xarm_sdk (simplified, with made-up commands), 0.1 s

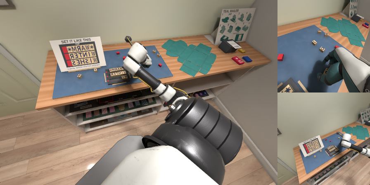R 436 -492 66, 34 1 -94, -15 -99 -6, 19, tips 15 23 124, 15 71 125, 6 44 74, -10 40 66, -21 39 60. Base. Head -47 52. Camera 90 -60 567, 34 -45 -83, -73 -68 7
arm.set_servo_cartesian([436.5, -491.9, 65.5, -176.4, -19.4, -9.7])
arm.set_gripper_position(173)
arm.move_thumb(14.8, 22.6, 124.2)
arm.move_index(15.2, 70.8, 125.4)
arm.move_middle(6.4, 43.5, 74.0)
arm.move_ring(-9.7, 40.1, 65.8)
arm.move_little(-21.3, 39.3, 59.7)
base.move(0.0, 0.0, 0.0)
head.move(-47.0, 52.1)

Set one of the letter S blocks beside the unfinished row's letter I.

arm.set_servo_cartesian([412.8, -493.4, 57.1, -179.4, -22.9, -18.1])
arm.set_gripper_position(172)
arm.move_thumb(15.0, 21.9, 124.2)
arm.move_index(15.1, 70.5, 125.3)
arm.move_middle(6.3, 43.7, 74.3)
arm.move_little(-21.1, 39.3, 59.8)
base.move(0.0, -0.1, 0.0)
